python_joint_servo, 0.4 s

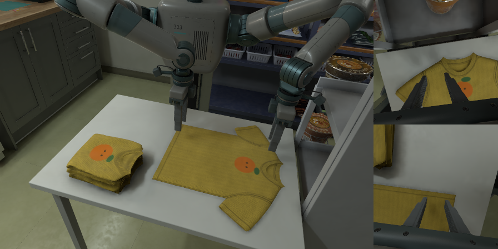R joints 115 12 -114 116 -75 64 14, 471 8 59, 0 0 -100, -99 17 0, 50. L joints -44 137 27 117 111 -54 129, 525 334 60, 0 0 -100, 99 -16 0, 50. Torso joints 600. Base. Camera 1204 85 612, -79 -6 -60, -11 99 5
right.servo_j([2.002, 0.213, -1.994, 2.022, -1.302, 1.113, 0.253])
right.gripper.move(0.050)
left.servo_j([-0.762, 2.384, 0.477, 2.045, 1.936, -0.948, 2.258])
left.gripper.move(0.050)
torso.move(0.600)
base.move(0.000, 0.000, 0.000)

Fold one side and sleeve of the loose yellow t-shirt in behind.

right.servo_j([1.964, 0.189, -2.042, 2.020, -1.360, 1.066, 0.281])
left.servo_j([-0.824, 2.391, 0.457, 2.040, 1.880, -0.889, 2.282])
